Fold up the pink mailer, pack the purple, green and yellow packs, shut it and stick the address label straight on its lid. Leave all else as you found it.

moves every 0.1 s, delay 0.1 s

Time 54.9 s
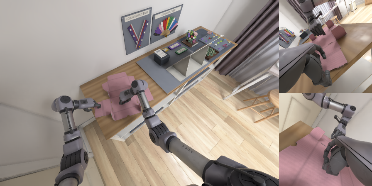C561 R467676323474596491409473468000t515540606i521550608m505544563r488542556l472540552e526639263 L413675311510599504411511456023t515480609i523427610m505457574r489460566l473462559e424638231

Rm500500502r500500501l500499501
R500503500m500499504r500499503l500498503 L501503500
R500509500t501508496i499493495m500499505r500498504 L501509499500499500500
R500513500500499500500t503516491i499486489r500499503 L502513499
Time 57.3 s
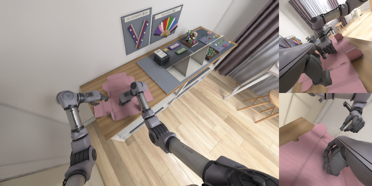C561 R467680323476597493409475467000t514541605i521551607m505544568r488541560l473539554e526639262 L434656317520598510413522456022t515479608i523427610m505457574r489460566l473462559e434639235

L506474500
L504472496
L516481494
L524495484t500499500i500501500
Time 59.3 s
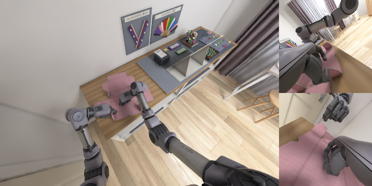C561 R467680323476597493409475467000t514541605i521551607m505544568r488541560l473539554e526639262 L451661295523597508414524456011t516472609i523435609m505457575r489460566l473462560e448652217

L500500499
L499499500t500501499
L492493508500500502500t500503499i500498500
L484486517499500504500t500501500i500499500
L480483522499499506500t500504500i501496500
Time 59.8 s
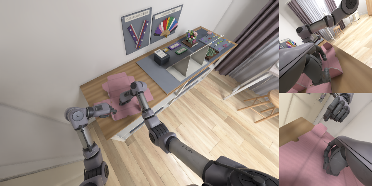C561 R467680323476597493409475467000t514541605i521551607m505544568r488541560l473539554e526639262 L450660297522597508413523456013t516473608i523434609m505456575r489460566l473462560e447651219

L478484522499499506500t500502500i500498500
L472489520499500505500t500505500i501495500
L463495518500500504500t500504500
L456504512
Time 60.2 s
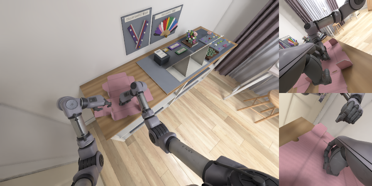C561 R467680323476597493409475467000t514541605i521551607m505544568r488541560l473539554e526639262 L439653306514599506412516455018t516477608i523430609m505456575r489460566l473462560e440644230

L453513506
L457525502499500501500
L466534501
L479544500499499502500
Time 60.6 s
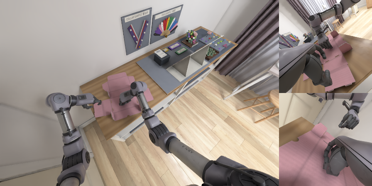C561 R467680323476597493409475467000t514541605i521551607m505544568r488541560l473539554e526639262 L420658310512599506412514455023t516480608i523428609m505457575r489460566l473462560e425638231

L491547498500499503500
L499538497500500503500
L501524498
L502515499
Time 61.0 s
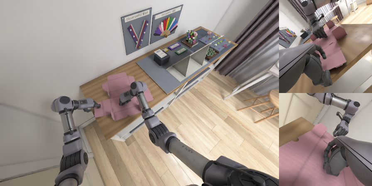C561 R467680323476597493409475467000t514541605i521551607m505544568r488541560l473539554e526639262 L413674310510599505412511455023t516480608i523428609m505457575r489460566l473462560e424638230

L503511499500500500500
L509506502
L515502504
L513502502i500499501
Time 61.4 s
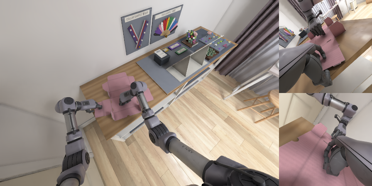C561 R467680323476597493409475467000t514541605i521551607m505544568r488541560l473539554e526639262 L414680311509599505411510455023t516480608i523428609m505457575r489460566l473462560e426639231

L509501500t500499500
L508497500500500498500
L508490500501500497500t501497500
L510481502502500496500
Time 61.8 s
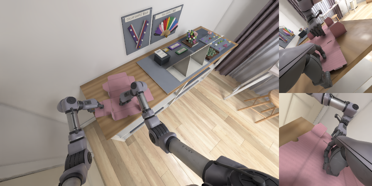C561 R467680323476597493409475467000t515541605i521551607m505544568r488541560l473539554e526639262 L417680311509599505411510455027t515483609i523427610m505457575r489460566l473462560e428640231

L514475503502500496500t501495499
L517471504502500495500t502493499
L520472505502500495500t502493499
L520474505501500496500t502492499
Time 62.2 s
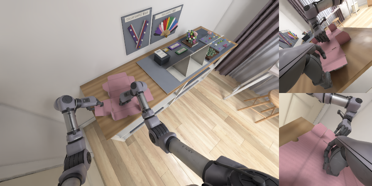C561 R467680323476597493409475467000t515541605i521551607m505544568r488541560l473539554e526639262 L420669313514599508412516455027t515484609i523427610m505457575r489460566l473462560e428639231

L521477505501500497500t501493499
L524480506501500497500t501495499
L527483507501500497500
L528487508501500497500
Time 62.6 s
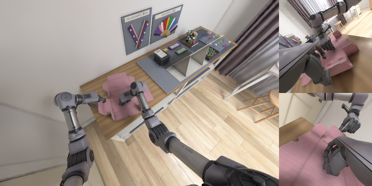C561 R467680323476597493409475467000t515541605i521551607m505544568r488541560l473539554e526639262 L429659316518598510413521455021t516478608i523427610m505457575r489460566l473462560e431639234

L526488507t501499500
L514480503500500498500t501500500
L503472498t500501500
L508477495500500500500t500501500
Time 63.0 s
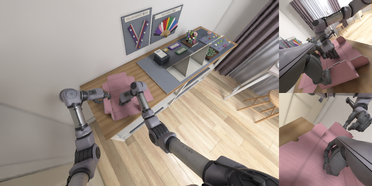C561 R467680323476597493409475467000t514541605i521551607m505544568r488541560l473539554e526639262 L439652319522597511414524456020t516477608i523427610m505457575r489460566l473462560e437638238

Ri500501502 L522488490t499500500i500502499
L524501475i500503499m500500499l500500499
L517511461498501499500t500495499i500506498m500500498r500500498l500500498
L513517454t500498500i500502500m500500499r500501500l500501500
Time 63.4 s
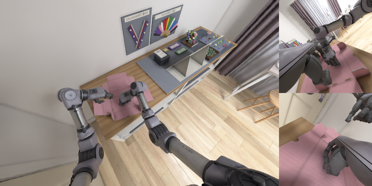C561 R467680323476597493409475467000t515541605i521551607m505544568r488541560l473539554e526639262 L445645314521597511414524456020t516477608i523429609m505456574r489460566l473462560e442641236

L511519457498501499500i500502500r500501500
L509529468t500492498i499508497m500500499r500500499l500500499
L505537482498500499500t500501501i500502501m500500501r500499500l500499500
L503527491t500501501i500500501
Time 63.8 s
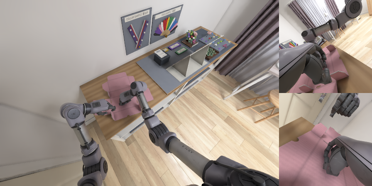C561 R467680323476597493409475467000t514541605i521551607m505544568r488541560l473539554e526639263 L450654297522597509413524456014t516474607i523433608m505456573r489461565l473463559e447650221

Lt500495499i499506499m500500499r500500499l500500499
Rt500496502 Lt500501501i500500501m500500501r500500501l500501501
Lt500498500i500502500l500501500
L500502499i500498501l500500501
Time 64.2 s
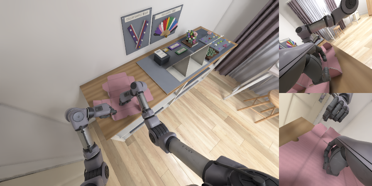C561 R467680323476597493409475467000t514541605i521551607m505544568r488541560l473539554e526639262 L451661295523597508414524456007t516470607i522439608m505456573r489460565l473462559e448652217

L500509499
L500516499i500501500
L500521499i500500501
L500522499t500495499i500504499m500500499r500500499l500500499
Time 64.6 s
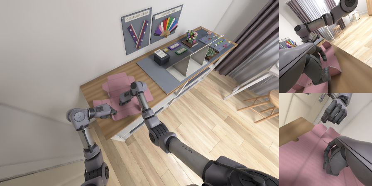C561 R467680323476597493409475467000t514542605i521551607m505544568r488541560l473539554e526639262 L451664295523597507414524456009t516471608i522437609m505457575r489460566l473462559e449652216

L501515498t500499500i500501500m500500499r500501500l500501500
L501506498t500497500i500503499r500500499l500500499
Lt501493498i500507497m500500498r500500498l500500498
Lt501488495i499511494m500500497r500500497
